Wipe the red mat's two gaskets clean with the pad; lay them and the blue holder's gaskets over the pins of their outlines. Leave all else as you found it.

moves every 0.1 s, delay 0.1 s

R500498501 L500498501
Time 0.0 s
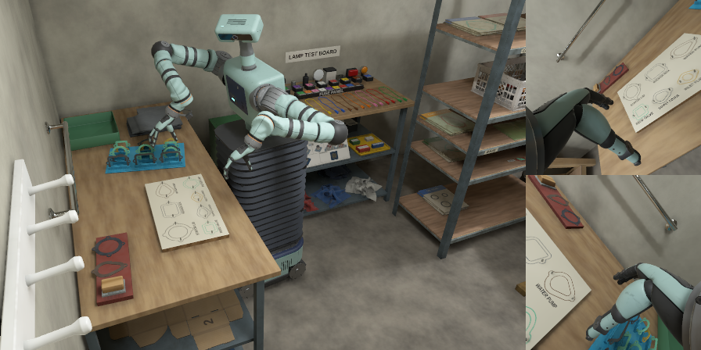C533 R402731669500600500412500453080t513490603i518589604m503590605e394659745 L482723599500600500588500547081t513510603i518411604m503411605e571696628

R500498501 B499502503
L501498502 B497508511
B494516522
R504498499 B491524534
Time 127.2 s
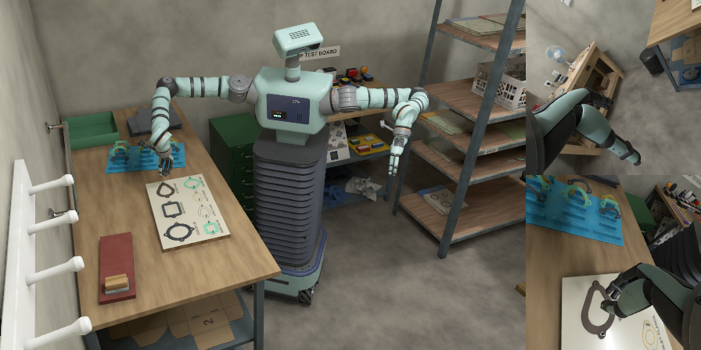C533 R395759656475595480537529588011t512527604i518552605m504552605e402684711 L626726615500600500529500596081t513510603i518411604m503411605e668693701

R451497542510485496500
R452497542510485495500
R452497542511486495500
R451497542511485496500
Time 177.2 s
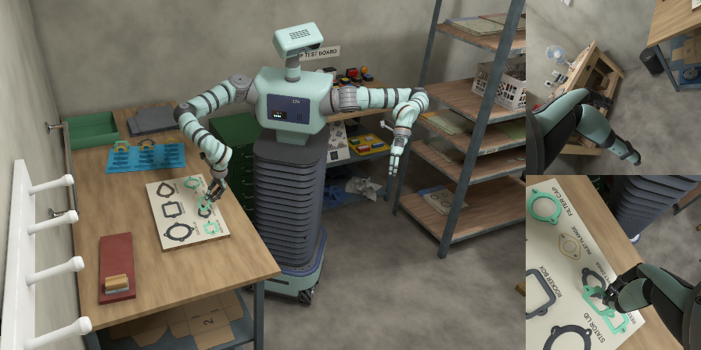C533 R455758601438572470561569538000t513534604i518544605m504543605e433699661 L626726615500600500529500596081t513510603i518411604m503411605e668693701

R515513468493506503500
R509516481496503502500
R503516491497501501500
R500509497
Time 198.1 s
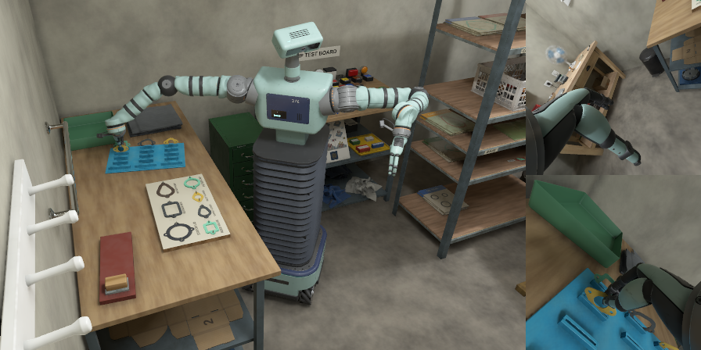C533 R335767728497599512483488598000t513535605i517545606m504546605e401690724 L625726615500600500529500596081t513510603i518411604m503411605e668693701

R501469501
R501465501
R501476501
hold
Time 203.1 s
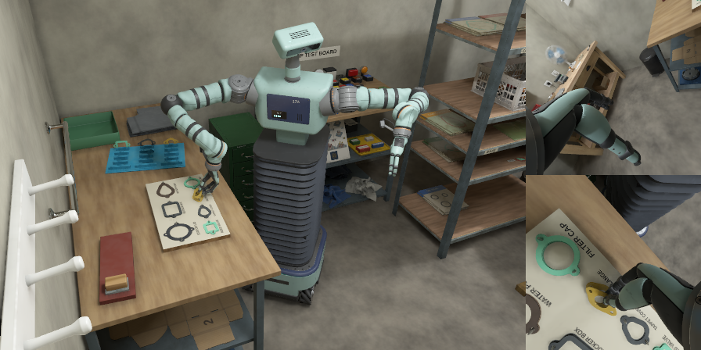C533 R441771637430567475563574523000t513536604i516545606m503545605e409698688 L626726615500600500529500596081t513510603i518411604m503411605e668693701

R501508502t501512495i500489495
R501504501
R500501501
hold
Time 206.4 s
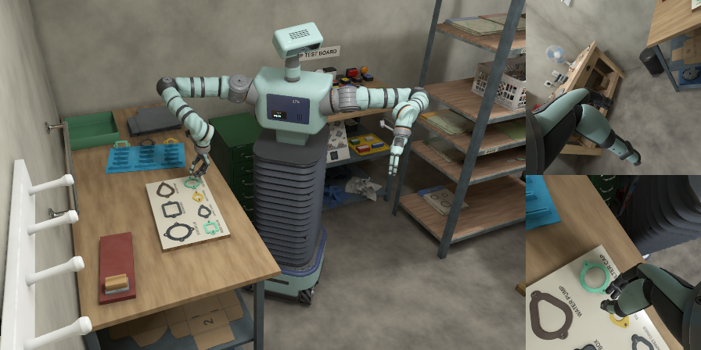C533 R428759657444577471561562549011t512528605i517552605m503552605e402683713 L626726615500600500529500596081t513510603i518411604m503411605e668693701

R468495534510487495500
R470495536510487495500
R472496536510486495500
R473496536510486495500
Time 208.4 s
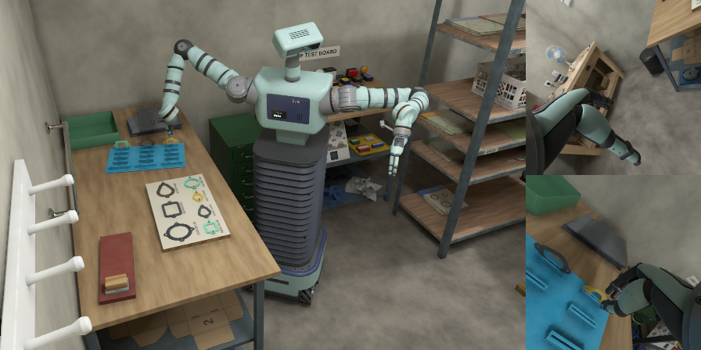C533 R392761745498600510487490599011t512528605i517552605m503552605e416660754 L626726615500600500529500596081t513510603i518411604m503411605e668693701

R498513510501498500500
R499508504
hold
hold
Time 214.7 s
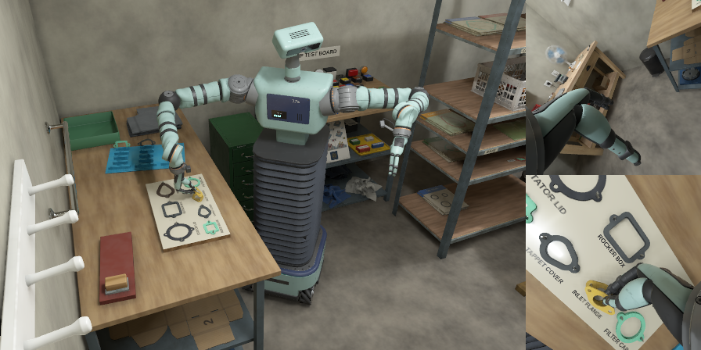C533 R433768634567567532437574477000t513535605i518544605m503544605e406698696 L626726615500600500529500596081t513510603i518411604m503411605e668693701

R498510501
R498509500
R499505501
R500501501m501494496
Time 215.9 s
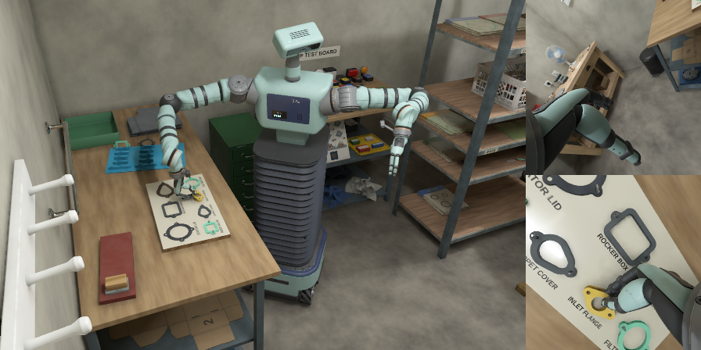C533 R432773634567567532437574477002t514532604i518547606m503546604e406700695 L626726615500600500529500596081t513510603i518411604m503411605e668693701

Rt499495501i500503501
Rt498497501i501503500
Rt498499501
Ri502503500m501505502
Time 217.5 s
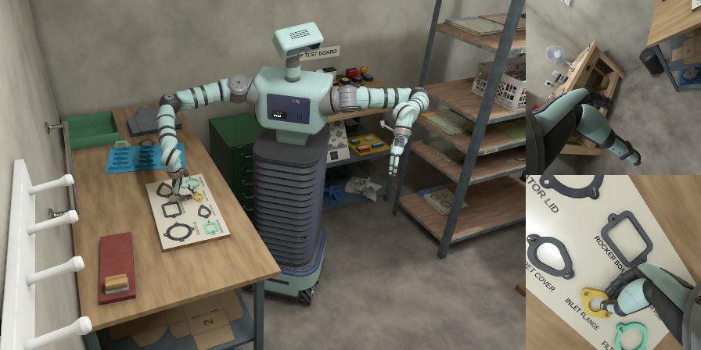C533 R430772633567567532437574477011t513527605i518551605m503551605e406699695 L626726615500600500529500596081t513510603i518411604m503411605e668693701

R481473518502507504500m500499500
R477473536504512508500
R473481548505518511500m500498500
R470490554506522513500
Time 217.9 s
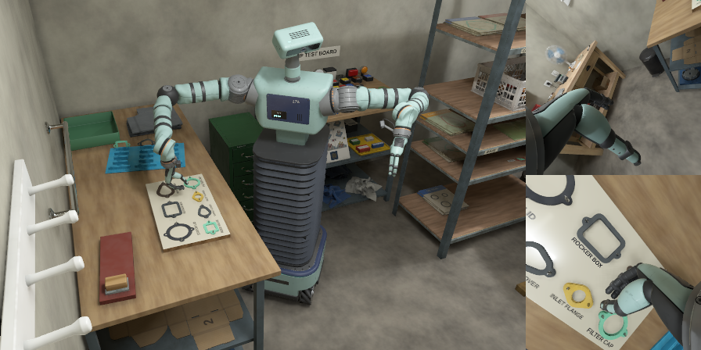C533 R421761643565572525428569489012t512527605i518552605m503552605e402688709 L626726615500600500529500596081t513510603i518411604m503411605e668693701

R469495556507523514500
R469496556507523514500
R469496556507524514500
R469496555508524514500
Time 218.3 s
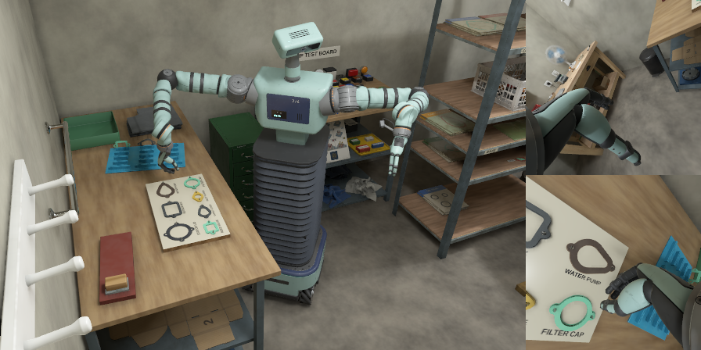C533 R409760664557581513418555519011t512527605i518552605m503552605e402681723 L626726615500600500529500596081t513510603i518411604m503411605e668693701

R470496555508523514500
R470496556507523514500
R470497556507523515500
R469497555508523515500
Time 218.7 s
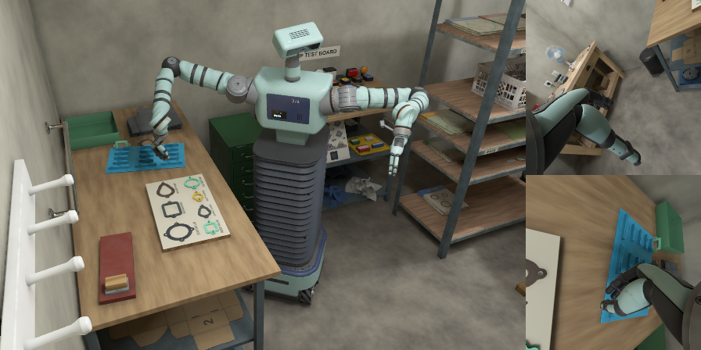C533 R394759691540592503424531557011t512527605i518552605m503552605e406671740 L626726615500600500529500596081t513510603i518411604m503411605e668693701

R470496554508523514500
R470496554507523515500
R469497555507524515500
R470497554507524514500
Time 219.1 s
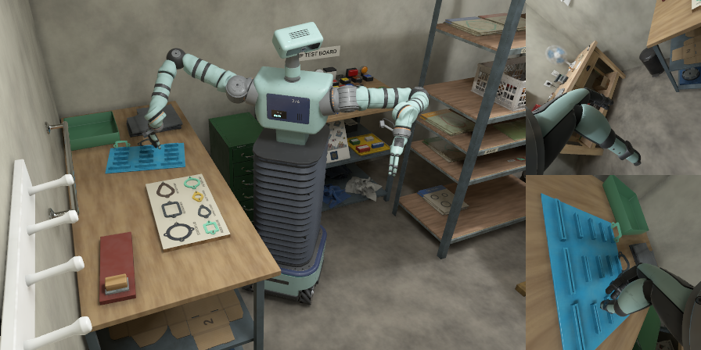C533 R382758712523597503441512580011t512527605i518552605m503552605e409667745 L626726615500600500529500596081t513510603i518411604m503411605e668693701

R471498553507523514500
R472501549507521514500
R476506542506516511500
R482511532504511508500
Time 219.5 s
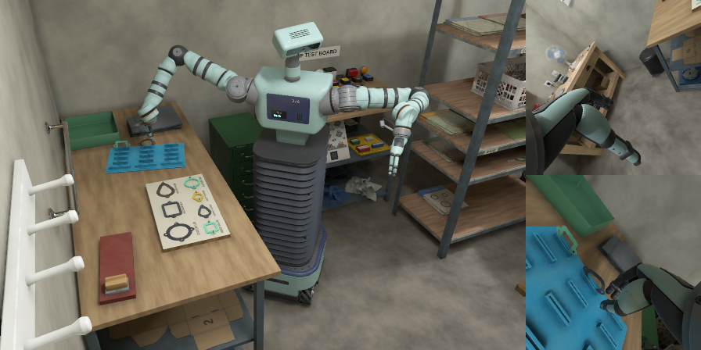C533 R368758737503600509474492596011t512527605i518552605m503552605e410665747 L626726615500600500529500596081t513510603i518411604m503411605e668693701

R489514520502506505500
R495513510501503502500
hold
R500500501
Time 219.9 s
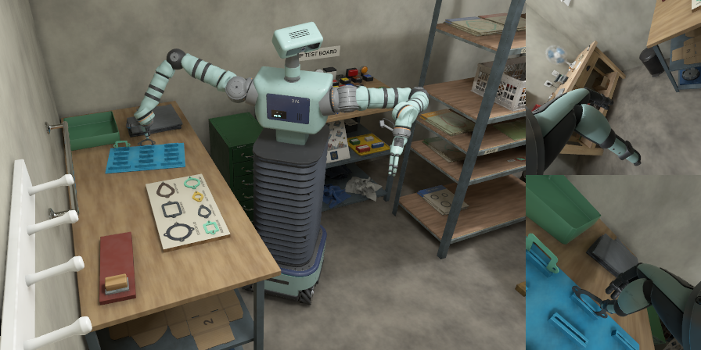C533 R364764744499599512484488598011t512527605i518552605m503552605e408669745 L626726615500600500529500596081t513510603i518411604m503411605e668693701

hold
hold
R501504501500499501500
R502508501
R501505501
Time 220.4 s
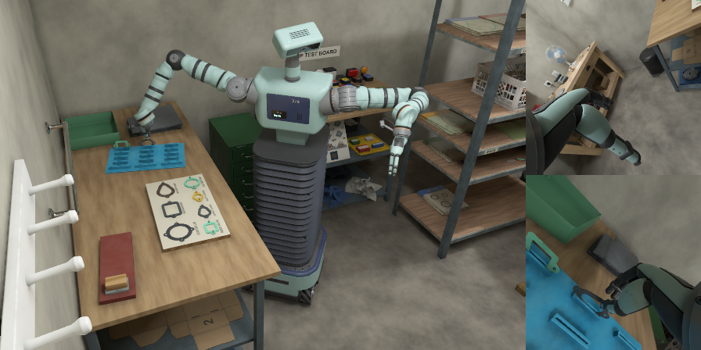C533 R364765744498599512483488598011t512527605i518552605m503552605e408669745 L626726615500600500529500596081t513510603i518411604m503411605e668693701

hold
hold
hold
hold
R500500500t500505500i500497500m500497500
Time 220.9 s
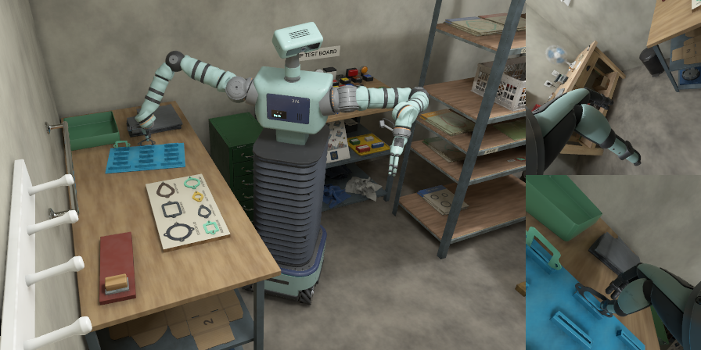C533 R364767744497599512483487598011t512527605i518552605m503552605e408670744 L626726615500600500529500596081t513510603i518411604m503411605e668693701

R500501500t500507500i500495500m500495500
Ri500495500m500495500
R501499501t500506499i500494500m500495500
Rt500502499i500494500m500495500
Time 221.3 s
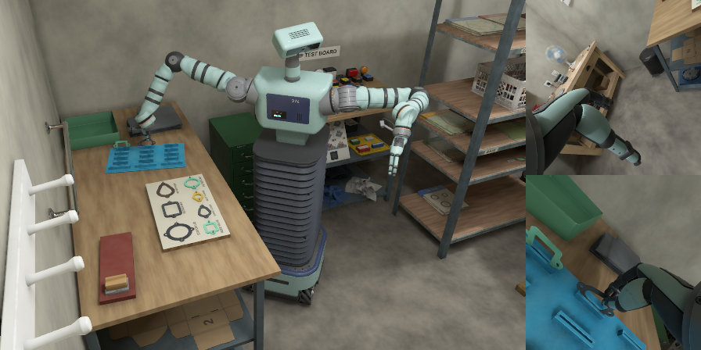C533 R364768744497599512483487598001t513533605i518547606m503547605e407670744 L626726615500600500529500596081t513510603i518411604m503411605e668693701

Rt500504499i500498500m500499500
Rt501508498i500497498m500499499
Rt501514495i499494496m500498498
R500494501t502517494i499494496m500497498
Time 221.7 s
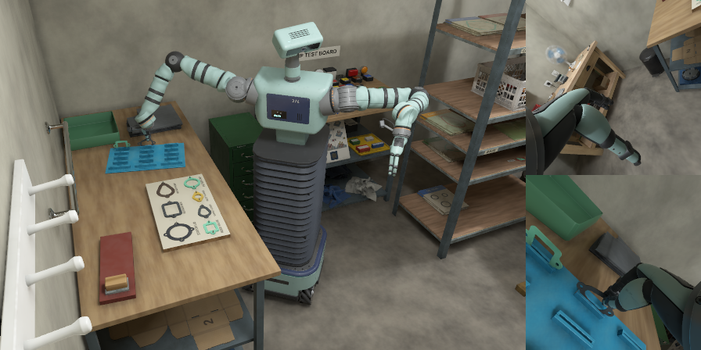C533 R364767744497599512483487598000t513534605i518544606m503545605e408670744 L626726615500600500529500596081t513510603i518411604m503411605e668693701

R501488501t502516494
R501482501t502516494i500491496m501495498
R500477501t501514495i500489496m501494497e508490512
R500469501t501513495
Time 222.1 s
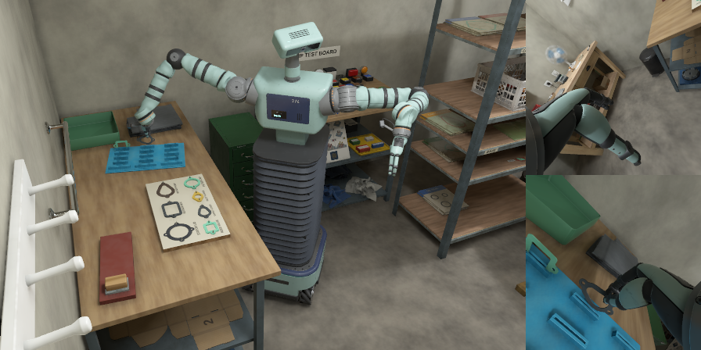C533 R364761744497599512483487598000t513537604i518546605m504546605e410667747 L626726615500600500529500596081t513510603i518411604m503411605e668693701

R501465501m500493497
R501476501
hold
hold
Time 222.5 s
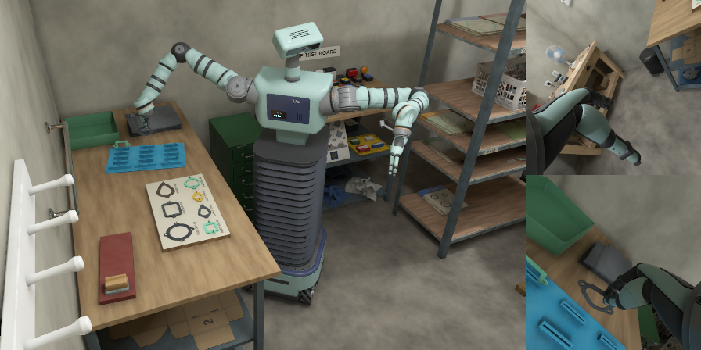C533 R364751745497599512483488598000t513536605i518545606m504545605e413662751 L626726615500600500529500596081t513510603i518411604m503411605e668693701

hold
hold
R510499487497503501500
R521500473495506502500
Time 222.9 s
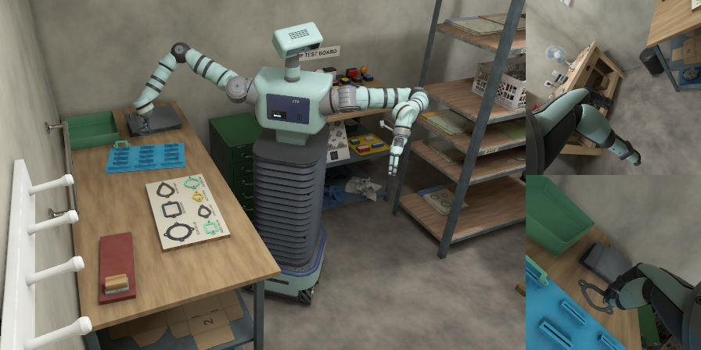C533 R365751742497599510485489598000t513536605i518545606m504545605e413662751 L626726615500600500529500596081t513510603i518411604m503411605e668693701

R528500463493510503500
R532501456490513504500
R534502453489514504500
R535502453489514504500
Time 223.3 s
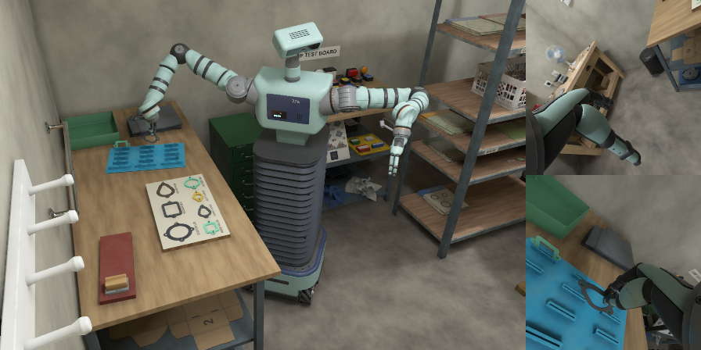C533 R378752723491600499502501600000t513536605i518545606m504545605e412664749 L626726615500600500529500596081t513510603i518411604m503411605e668693701

R535501453489514504500
R535501453489514504500
R535502453489513504500
R535502453489513504500
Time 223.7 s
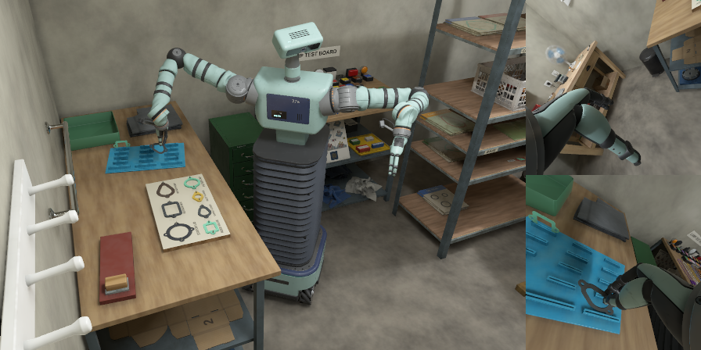C533 R392754701482597486521518596000t513536605i518545606m504545605e408668743 L626726615500600500529500596081t513510603i518411604m503411605e668693701

R535502453489514503500
R535502453489514503500
R536502453489514504500
R535502452489514504500e493515465
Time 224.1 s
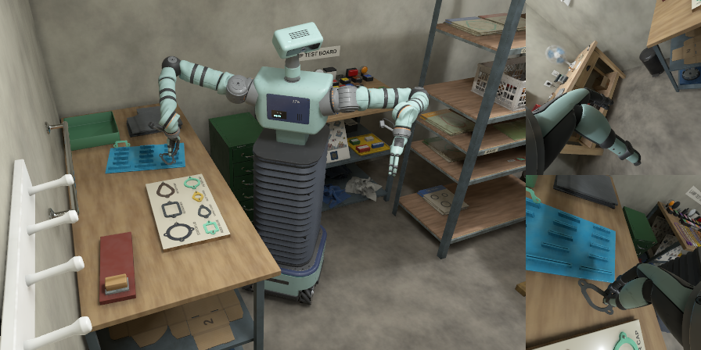C533 R407755680471593476539534586000t513536605i518545606m504545605e404675732 L626726615500600500529500596081t513510603i518411604m503411605e668693701

R535502452488514504500
R536501452488514504500
R536502453489514504500
R535502452489513504500
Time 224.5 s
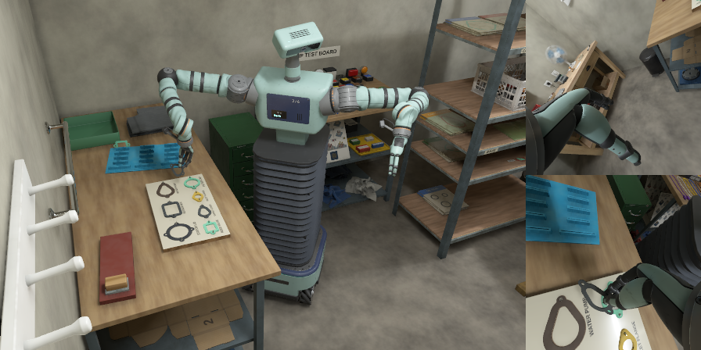C533 R421756658459586469552550569000t513536605i518545606m504545605e402683715 L626726615500600500529500596081t513510603i518411604m503411605e668693701

R535502452489513504500
R535502452488514504500
R535502452488514504500
R535502452489513504500
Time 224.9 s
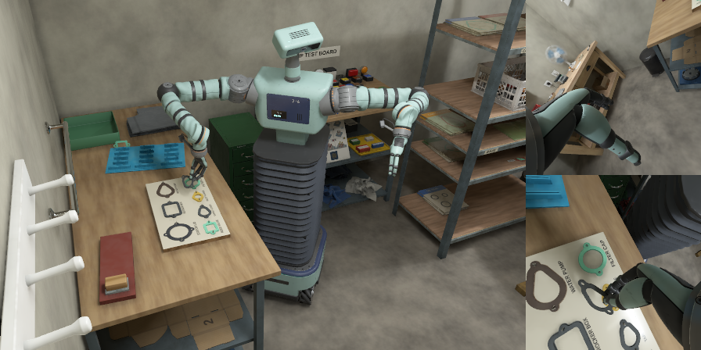C533 R434757639448578466560562551000t513536605i518545606m504545605e405689700 L626726615500600500529500596081t513510603i518411604m503411605e668693701

R535503453489513504500
R533505455489512504500
R527509462491510503500
R521513472493507503500
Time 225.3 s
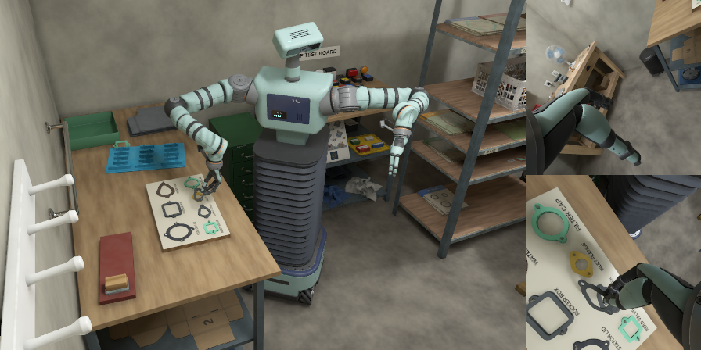C533 R449760616436569467563572528000t513536605i518545606m504545605e417698676 L626726615500600500529500596081t513510603i518411604m503411605e668693701

R513516483496504502500
R505516492497502500500
R501509498
R500502501
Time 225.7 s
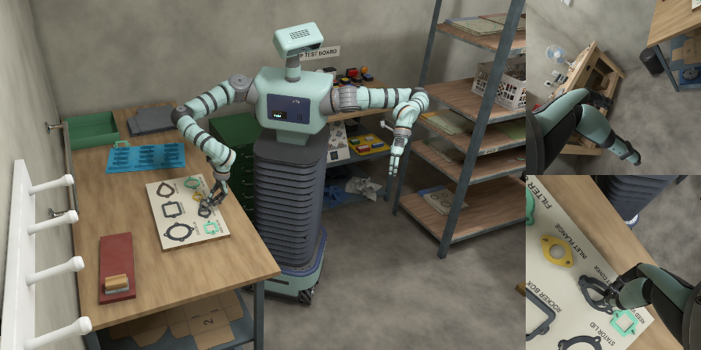C533 R452766611433567467563574522000t513536605i518545606m504545605e422703671 L626726615500600500529500596081t513510603i518411604m503411605e668693701

hold
hold
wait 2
R498499501
Rt502514495
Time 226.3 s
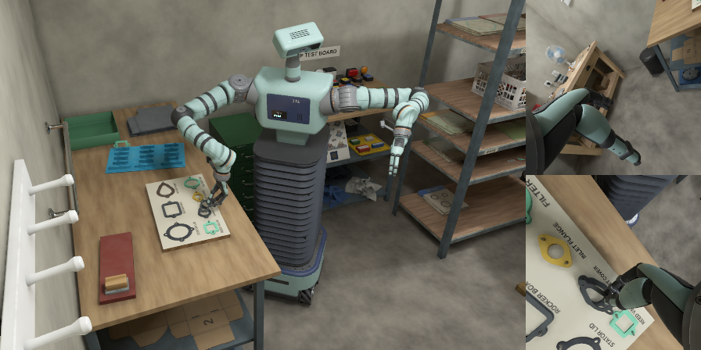C533 R452766611433567467563574522000t513536605i518545606m504545605e422703672 L626726615500600500529500596081t513510603i518411604m503411605e668693701

hold
R499498502
hold
hold
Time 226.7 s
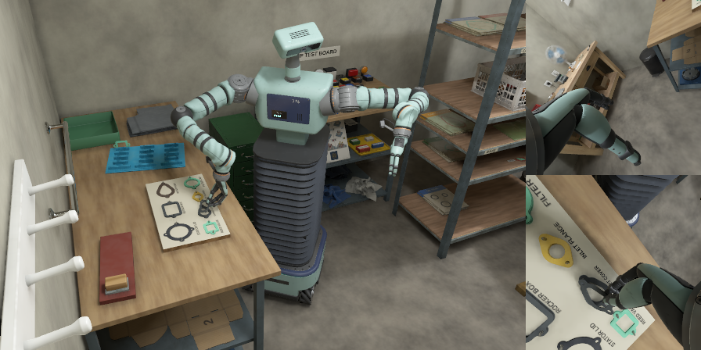C533 R452766611433567467563574522000t513536605i518545605m504545605e422703672 L626726615500600500529500596081t513510603i518411604m503411605e668693701

R499503500502500501500
R498507500503501501500
R499509501
R501510502
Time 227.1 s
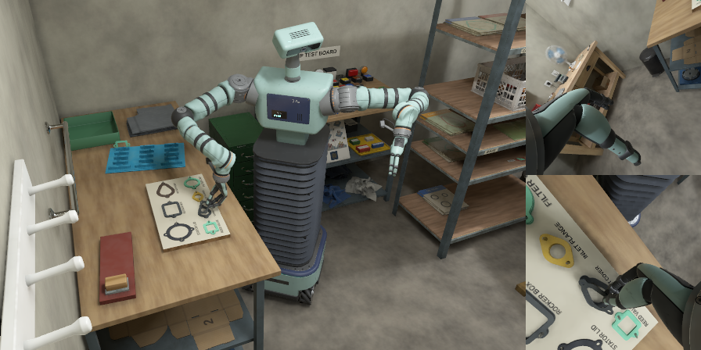C533 R452768611433567469563574524000t513536605i518545605m504545605e423705671 L626726615500600500529500596081t513510603i518411604m503411605e668693701

R501510502500500500500
R501510502
hold
R500501501
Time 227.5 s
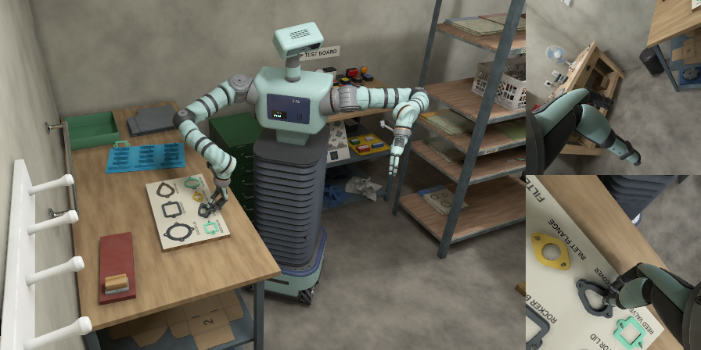C533 R452772611432567469563574524000t513536605i518545606m503546606e424707670 L626726615500600500529500596081t513510603i518411604m503411605e668693701

hold
hold
hold
hold
hold
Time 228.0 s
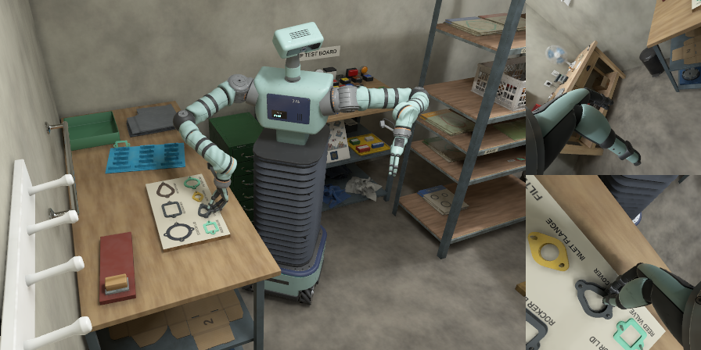C533 R452773611432567469563574524000t513536605i518545606m503546606e424707670 L626726615500600500529500596081t513510603i518411604m503411605e668693701

Rt500496500i500503500m500503500
Rt501498500
Rt502498500i500503501m500504500
Rt502497499i500503500m500504500
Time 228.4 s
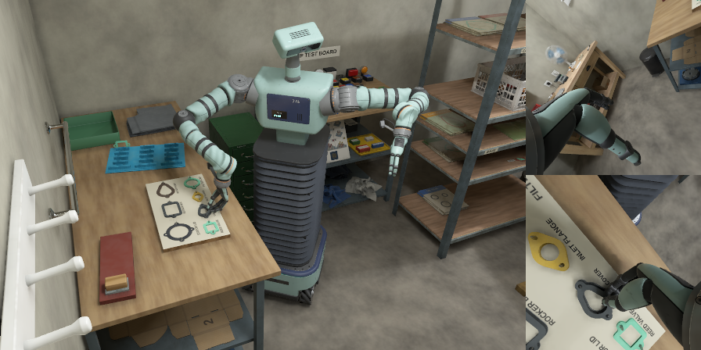C533 R452773611432567469563574524001t513533605i518548606m504547605e424707670 L626726615500600500529500596081t513510603i518411604m503411605e668693701

Rm500505501
Rt501495500i500501500m500505502
Rt498495501
Rt498497501i500497500m500503502
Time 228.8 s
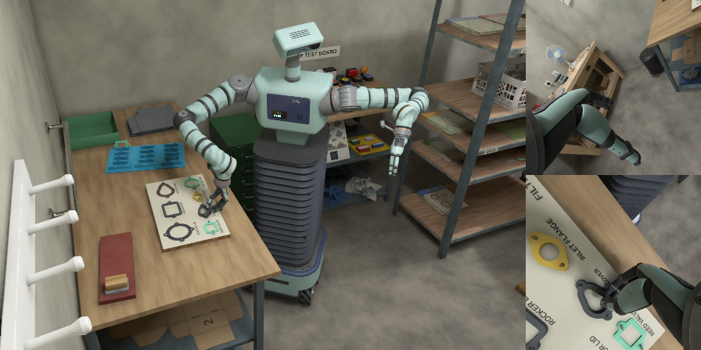C533 R452773611432567469563574524006t515529605i518548606m504548605e424707670 L626726615500600500529500596081t513510603i518411604m503411605e668693701

Rt498499501
Rm500502502
Ri501500500
Ri500501500m500503502
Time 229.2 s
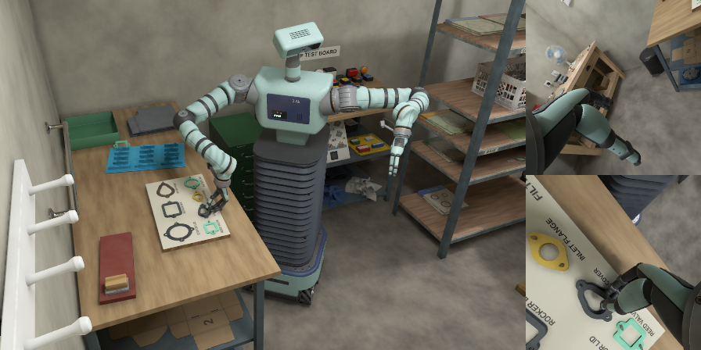C533 R452773611433567469563574524006t513528606i518546605m504547606e424707670 L626726615500600500529500596081t513510603i518411604m503411605e668693701

Rt500502499i499503500m500502499
R502498503t500499499i499505500m500505499
R506494504m500506499
R511487505m500507500
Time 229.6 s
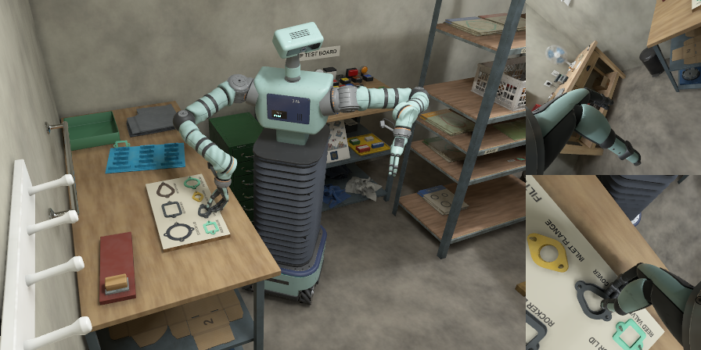C533 R454772612433567469563574524009t513528605i518550605m504550605e424707670 L626726615500600500529500596081t513510603i518411604m503411605e668693701

R510481508500499500500m500503500
R493475519503497499500m500499500
R473473530505494498500
R459481538507490496500
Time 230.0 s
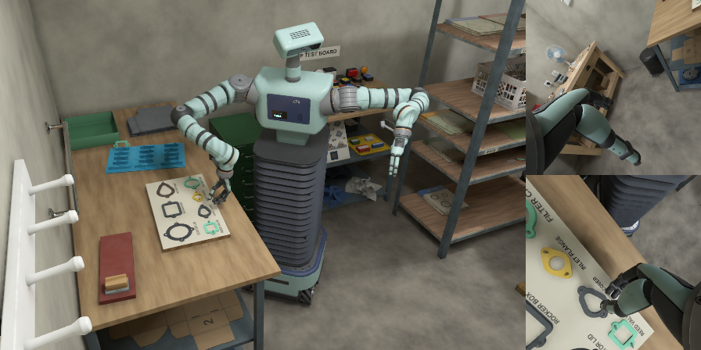C533 R451762619435569468563572529012t513527605i518551606m504552605e418700676 L626727615500600500529500596081t513510603i518411604m503411605e668693701

R453490544510488495500
R451495546511487495500
R451496546511486495500
R451497545511487496500
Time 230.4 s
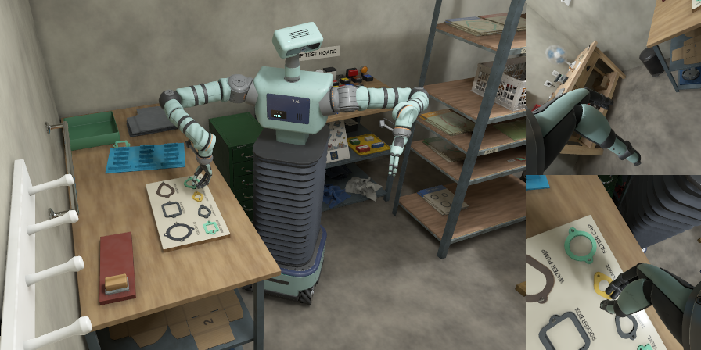C533 R432760639448579467560561552011t513527605i518551606m504552605e405692698 L626726615500600500529500596081t513510603i518411604m503411605e668693701

R451497545511487496500
R451497546510487495500
R451497546510487495500
R451497546511487496500
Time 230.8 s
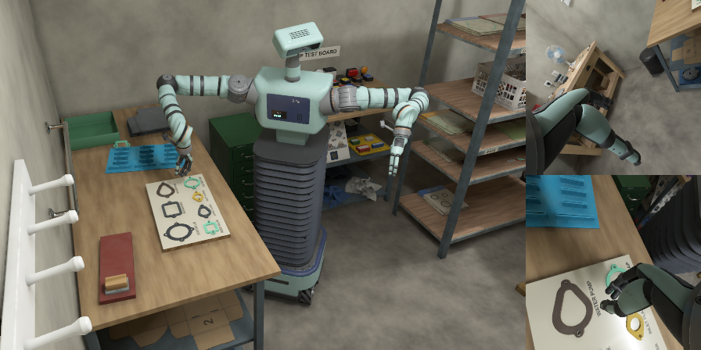C533 R412759659460587470551548571011t513527605i518551606m504551605e402683718 L626726615500600500529500596081t513510603i518411604m503411605e668693701

R452497545511486496500
R452497545511486496500
R452497545510487496500
R452497545510487496500
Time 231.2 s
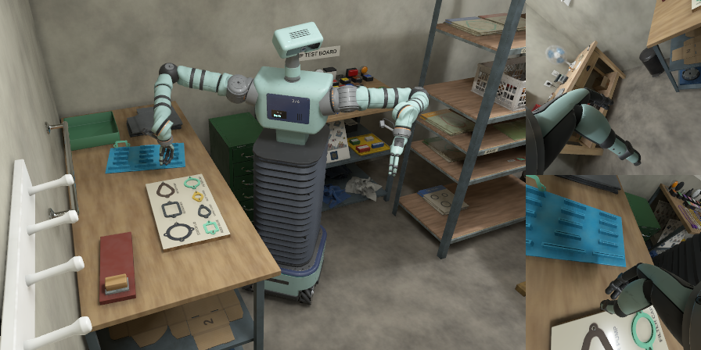C533 R392759679473593477538533587011t513527605i518551606m504551605e403677731 L626726615500600500529500596081t513510603i518411604m503411605e668693701

R451497545511487496500
R451497546511486496500
R452497546510486496500
R452497545510487496500
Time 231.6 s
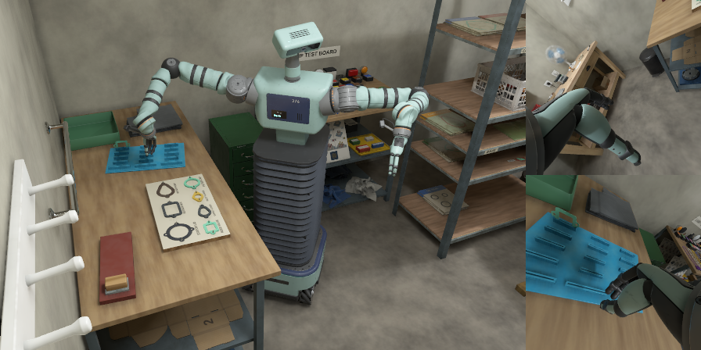C533 R372758699484598487521517596011t513527605i518551606m504551605e404674736 L626726615500600500529500596081t513510603i518411604m503411605e668693701

R452497545511487496500
R452497545511486496500
R452497545510486497500
R453498544510486497500
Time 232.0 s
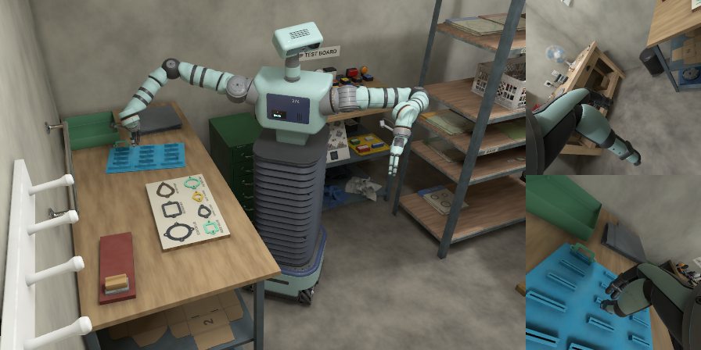C533 R351758719493600499502501600011t513527605i518551606m504551605e404677736 L626726615500600500529500596081t513510603i518411604m503411605e668693701

R455500542510487497500
R461504537508489498500e495517486
R469509530506492499500e496520487
R479512520504495500500e496521487
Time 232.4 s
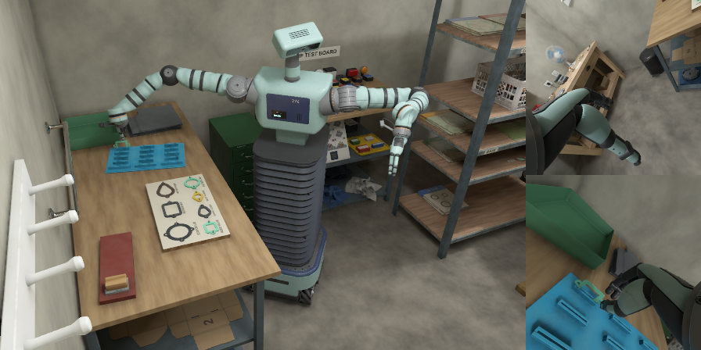C533 R335760736498600510486490598011t513527605i518551606m504551605e402685731 L625726615500600500529500596081t513510603i518411604m503411605e668693701

R489514512503497500500e497518492
R496508505
hold
hold
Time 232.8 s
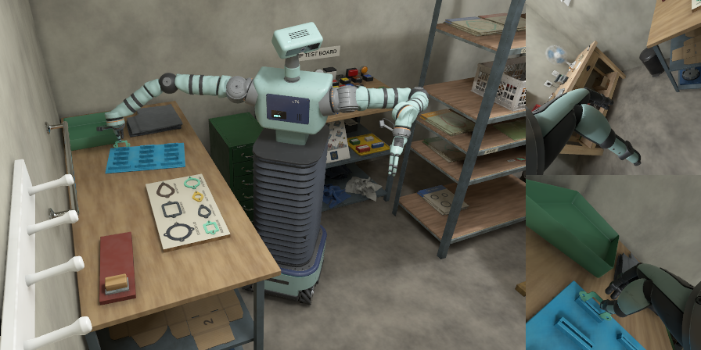C533 R332765739498599512483488598011t513527605i518551606m504551605e401690729 L625726615500600500529500596081t513510603i518411604m503411605e668693701

hold
hold
hold
R501499500
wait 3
